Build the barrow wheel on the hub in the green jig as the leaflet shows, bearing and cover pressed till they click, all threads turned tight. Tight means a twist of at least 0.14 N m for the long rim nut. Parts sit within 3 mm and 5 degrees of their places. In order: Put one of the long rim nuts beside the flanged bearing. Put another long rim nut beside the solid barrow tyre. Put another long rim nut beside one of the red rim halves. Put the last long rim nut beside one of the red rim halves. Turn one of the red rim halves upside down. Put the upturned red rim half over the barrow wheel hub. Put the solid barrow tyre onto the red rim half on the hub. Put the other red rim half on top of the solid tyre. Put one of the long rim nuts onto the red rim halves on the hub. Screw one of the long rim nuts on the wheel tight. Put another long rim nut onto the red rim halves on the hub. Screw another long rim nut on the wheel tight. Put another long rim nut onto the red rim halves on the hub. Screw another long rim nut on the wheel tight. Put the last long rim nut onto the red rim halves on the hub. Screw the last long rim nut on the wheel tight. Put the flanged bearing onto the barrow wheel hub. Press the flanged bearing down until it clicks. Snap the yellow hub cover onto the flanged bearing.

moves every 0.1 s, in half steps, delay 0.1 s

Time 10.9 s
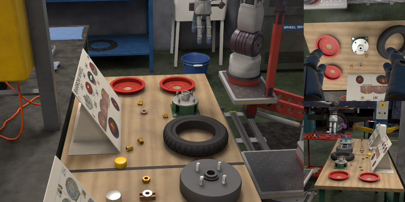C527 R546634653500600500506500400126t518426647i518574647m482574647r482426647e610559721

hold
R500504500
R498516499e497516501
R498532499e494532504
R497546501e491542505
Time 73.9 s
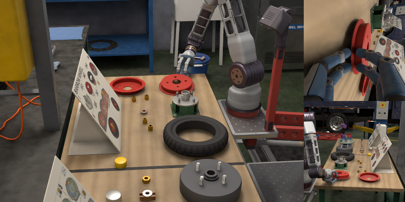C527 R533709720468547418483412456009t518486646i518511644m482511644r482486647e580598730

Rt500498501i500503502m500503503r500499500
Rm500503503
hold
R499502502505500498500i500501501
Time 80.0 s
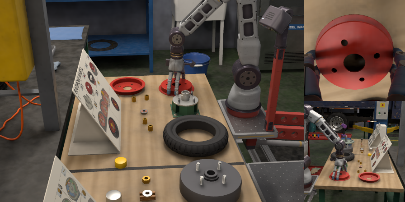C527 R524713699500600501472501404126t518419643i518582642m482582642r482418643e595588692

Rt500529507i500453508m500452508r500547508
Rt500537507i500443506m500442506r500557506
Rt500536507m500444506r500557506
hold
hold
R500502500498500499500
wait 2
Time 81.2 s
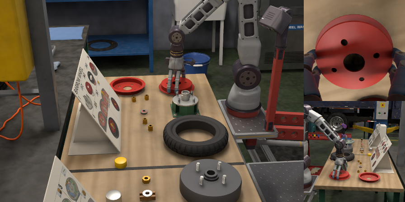C527 R524710698501600500472500404126t519421643i518578643m482578643r482421643e597588692

R503418467500478500500t499521506i501467508m501468508r501535508
R505408443500466500500i501468507m501469507r501534508
R509424413500456500500t499533508i501451507m501452507r501552507
R513448384500450500500t499536507i501446506m501447506r501556506
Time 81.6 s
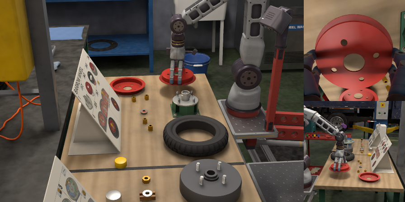C527 R525694691500600501488501401126t519420642i518578643m482578643r482420642e609587691

R515470367498450499500i501445506m501446506r501557506
R515484363498454499500t499536507i501445506m501446506r501557506
R514494365499456497500i501445506m501446506r501557506
R515500374499458497500t499534508i501448507m501449507r501553507
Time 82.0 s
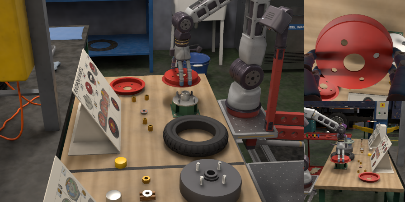C527 R528687665500600502523501403126t519421643i518578643m482578643r482421643e610587693

R510508400498468499500t499530507i501453507m501455507r501548507
R508518430498478499500t499527507i501458508m501459508r501544508
R503534462498488499500t498526507i501461508m501462508r501541508
R501542487t498524507i501463508m501464508r501539508
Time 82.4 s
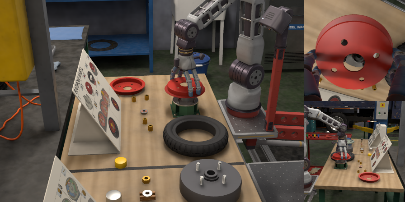C527 R530689644501600502546502411126t519421643i518578643m482578643r482421643e603587689

R500528500497500501500i501464508m501465508r501538508
R499508502t499523507i501465508m501466508r501537508
Rt499529507i501458508m501459508r501545508
Rt499535507i501448506m501449506r501555506
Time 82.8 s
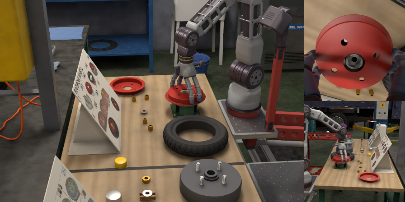C527 R530695642500600501548501412126t519420643i518578643m482578643r482421642e600587687

R500498500t499537507i501445506m501447506r501557506
R501506498i501445506m501447506r501557506
R501514498500502500500i501445506m501447506r501557506
R500518500
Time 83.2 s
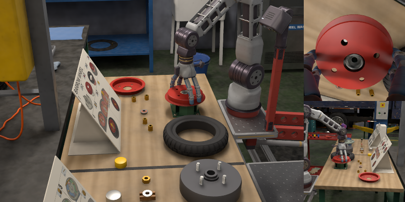C527 R530697642500600501547501412126t519421643i518578643m482578643r482421643e600587687

R500518500t499532507i501451507m501453507r501551507
R500520500t498529507i501455507m501457507r501547507
R500522500t498527507i501459508m501461508r501543508
R500520500t498525507i501461508m501463508r501541508
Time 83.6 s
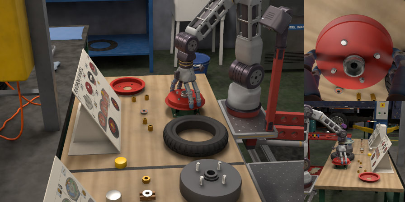C527 R530701642500600501547501412126t519421643i518578643m482578643r482421643e597588685

R500518500i501462508m501465508r501539508
R500510500t498524507i501464508m501466508r501539508
Ri501464508m501466508r501538508
Rt499529507i501457508m501459508r501546508
Rt499536508i501447507m501449507r501555507
R500504500t499527507i501459508m501461508r501542508
R498502499t499509503i500487505m500487505r500514505
R498498499t500499500i500501500m500501500r500499500
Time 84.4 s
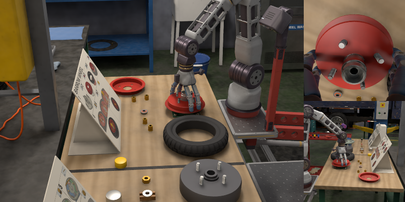C527 R530704642500600501547501412126t519421643i518579643m482579643r482421642e595588684

hold
Rt500499499i500500499m500500499r500499499
Rt499500499i500500499m500500499
Rt499498498i500502498m500502498r500498498
Rt499492494i500508494m500508494r500492494
Rt500487491i500513492m500513492r500487492
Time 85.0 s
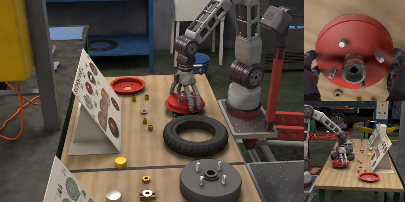C527 R530704642500600501547501412126t518418641i518582641m482581641r482418641e595588684

Rt500491494i500510494m500510494r500490494
Rt500497498i500505497m500505497
Rt500501501i500500501m500500501r500499500
Ri500499501m500499501r500502501
Rt500501501r500502501
hold
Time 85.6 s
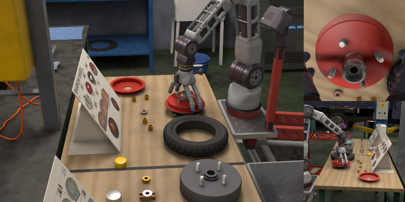C527 R530704642500600501547501412126t518408634i518592635m482592635r482408635e595588684

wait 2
R500474500
R501448498t500500501i500497502m500498502r500501501
R504438486t500504503i500494504m500494504r500504503
R503444467500502500500t500507506i500491507m500491507r500508506
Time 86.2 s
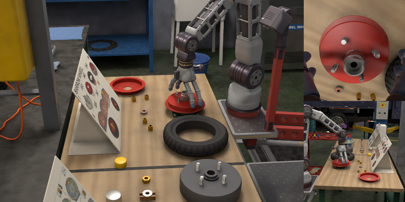C527 R530699642500600501547501412126t518409635i518591635m482591636r482409635e598588686

R507454433t500510507i500489507m500489507r500511507
R509466404498504499500t500511507i500488507m500488507r500511507
R511482383498504499500t500512507i500488506m500488506r500511507
R512490375498504499500t500510505i500489504m500488504r500510505
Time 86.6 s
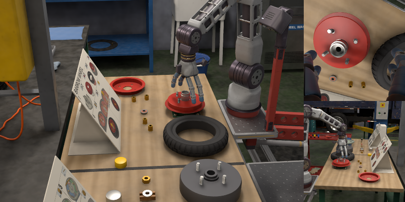C527 R531689629500600501545501411126t518418642i518580643m482580643r482419642e598588684

R513500373498504499500t500508502i500490502m500489502r500510503
R512506375498504499500t500506500i500490500m500490500r500511501
R512518377498504499500t500505500i500490500m500491500r500511500
R510530385498504499500t500505500i500495500m500496500r500504500
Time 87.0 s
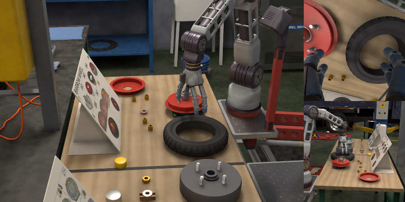C527 R534688602500600501542501409121t518430647i518567647m482566647r482431647e589591670

R508538410497504501500t500506500i500496500m500497500r500504500
R505538437t500505501i500495501m500495501r500505501
R503524467t500512502i500476501m500476501r500525501
Rt500499500i500499500m500499500r500501500
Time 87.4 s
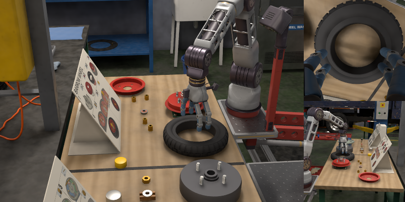C527 R536695582500600501540501408107t518437647i518560647m482561647r482438647e584596655

Rt500500499i500505499r500496499
Rt500497498
R500502500i500506499m500506499
R502516501
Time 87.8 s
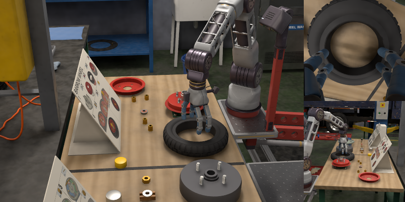C527 R536696581500600500540500408103t518439647i518558647m482558647r482442647e583596654

R504532502
R502538501
R500536500
R500532500498500499500
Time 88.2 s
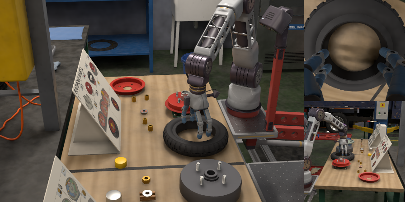C527 R536702581500600500540500408104t518440646i518560647m482560647r482440647e582597653

R502530501
R500518500t500496500i500504500m500504500r500496500
Rt500493500i500508500m500507500r500493500
R500500500t500490500i500510500m500510500r500490500
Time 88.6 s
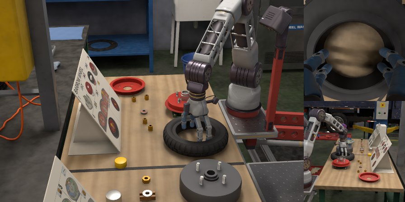C527 R536708581500600499540499408105t518439647i518560647m482560647r482439647e581598651

Rt500492500i500510500m500510500r500490500
Rt500494500i500508499m500508499
Rt500492499i500510498m500510498r500491498
Rt501491498i500511497m500511497r500490497
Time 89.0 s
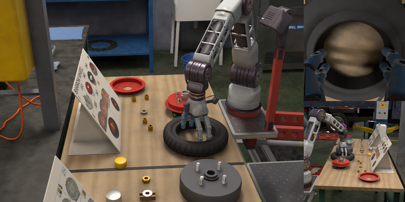C527 R536707581500600499540499408116t518433648i518565649m482565649r482434649e581598651

Rt501490497i500513496m500513496r500488496
Rt501489496i500514495m500514495r500487495
Rt501488495i500516494m500516494r500486494
Rt501487494i500517493m500517493r500484493
Ri500519492m500518492r500483493
Rt501486495i500520492m500520492r500482493
Ri500522491m500521491r500481492
R500500500i500523490m500523490r500479491
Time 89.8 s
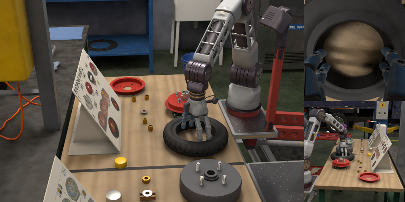C527 R536707581500600499540499408116t518433648i518565649m482565649r482434649e581598651

R500484500i500524489m500524489r500478490
R499464502i500525488m500525488r500476489
R499444506t502486494i500527487m500526487r500475488
R498434514t502485494i500528487m500527487r500474488
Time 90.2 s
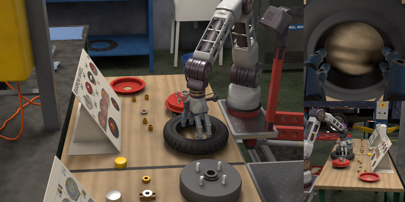C527 R536704581500600499540499408116t518434649i518566649m482566649r482434649e582598652

R498422530i500529486m500528486r500472487
R495412548i500529485m500528485r500470486
R491420572t502483494i500529484m500529485r500468485
R488438593t502483493i500530483m500530484r500467483
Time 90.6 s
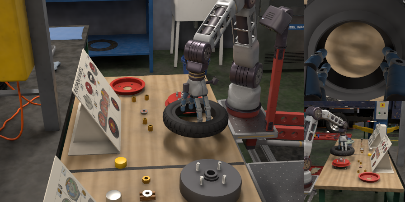C527 R536690587500600499540499408117t518435649i518568650m482567649r482436650e586594661

R489456606i500531482m500531483r500465481
R488468610t502482493i500532482m500532483r500464480
R487478612i500533481m500532482r500462479
R489482613m500533481r500460478
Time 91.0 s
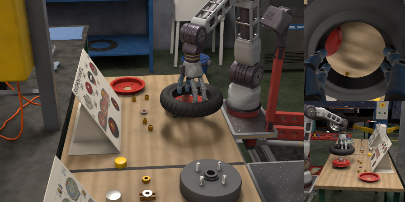C527 R533681611500600499540498409116t518436648i518568648m482568648r482436649e593589677

R489484613i500534481m500534481r500459477
R488486608i500535480m500535481r500457476
R488494593500500500500t503482494i500536479m500536480r500456474
R492504570i500537478r500455473
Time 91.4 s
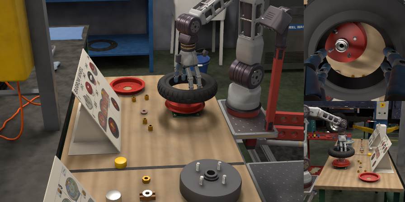C527 R531679632501600498540498409116t518436648i518568648m482568648r482436649e603587688

R496524540i500538478m500537478
R498540514i500538477m500538477r500454471
R497548501i500539476m500539476r500453471
R500542500i500539475
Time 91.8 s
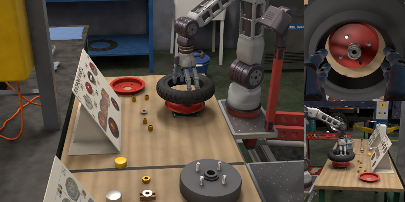C527 R530687642501600498541498409117t518436649i518569648m482569648r482437650e605587690

R503522499t503481493i500540475m500539475
Ri500541474m500540474
R500492500
Rt503480492i500541472m500541473
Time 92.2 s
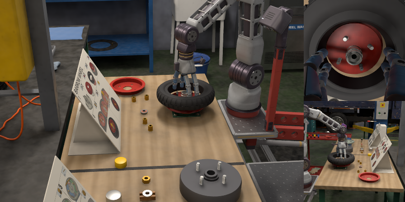C527 R530692642500600498540498409117t518437649i518569649m482569648r482437651e602587688

R500494500t503479492
R499500502502500501500i500540473m500541473
R500508504506500502500i500538474
R500514504t503477492i500537475
